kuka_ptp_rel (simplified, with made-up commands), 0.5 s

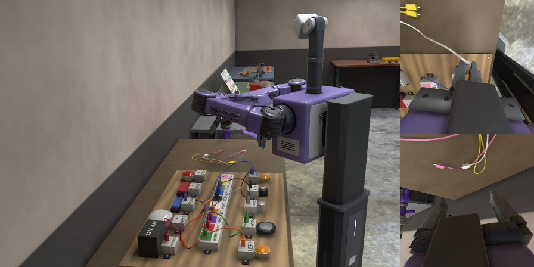R joints 94 16 82 86 -99 -78 -89, 626 23 174, 61 11 -79, -18 98 0, 94. L joints 104 27 79 127 -59 -90 65, 323 5 154, 4 -8 -100, -87 -49 1, 12. Torso joints 744. Base. Camera -845 1318 749, 75 -60 -29, -63 -77 -4

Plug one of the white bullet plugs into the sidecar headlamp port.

R: PTP_REL {A1 -9.64, A2 -9.30, A3 -2.24, A4 -20.12, A5 -16.47, A6 21.93, A7 -14.55}
R: GRIP(23.0)
L: PTP_REL {A1 -0.03, A2 -0.05, A3 -0.03, A4 -0.03, A5 -0.05, A6 0.02, A7 0.02}
L: GRIP(0.0)
